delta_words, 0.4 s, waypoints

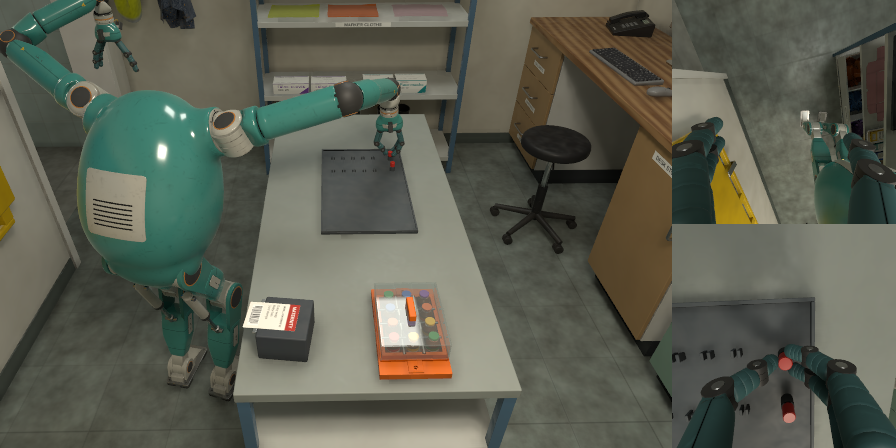R 185 879 1575, 8 99 8, 100 -8 2, 7, tips 0 -14 146, 12 9 147, -12 12 147. L -767 646 1764, 0 100 0, 96 0 -27, 126, tips 0 75 145, 12 -74 147, -12 -74 147. Base. Camera 1772, 0 61 80, 100 0 0

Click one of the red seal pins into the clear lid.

R right 0 close 7t500512495i500494496m500490496 L right 0 B500500500
